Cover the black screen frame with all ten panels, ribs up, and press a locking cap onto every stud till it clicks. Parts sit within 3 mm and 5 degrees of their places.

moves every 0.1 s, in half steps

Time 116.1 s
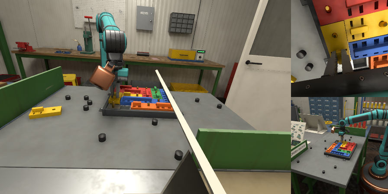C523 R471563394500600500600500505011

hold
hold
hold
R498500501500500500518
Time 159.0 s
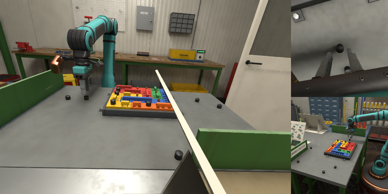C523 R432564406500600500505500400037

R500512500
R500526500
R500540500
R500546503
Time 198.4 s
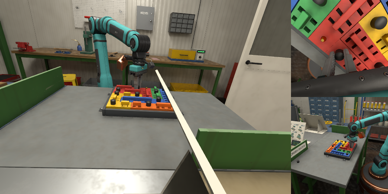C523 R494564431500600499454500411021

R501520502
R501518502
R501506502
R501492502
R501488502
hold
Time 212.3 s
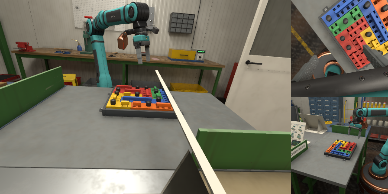C523 R501527438519598493466499406110

hold
R495490506
hold
hold
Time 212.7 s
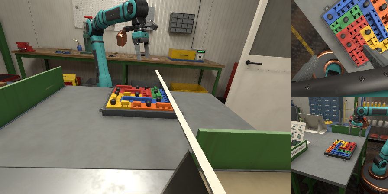C523 R500524439519598493466500406110

hold
hold
hold
hold
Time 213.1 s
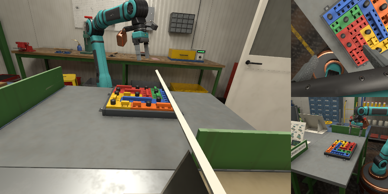C523 R500524439519598493466500406110

hold
hold
hold
hold
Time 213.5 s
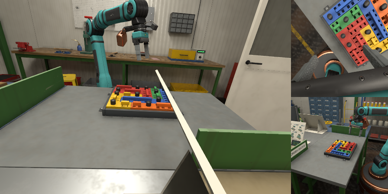C523 R500524439519598493466500406110

done
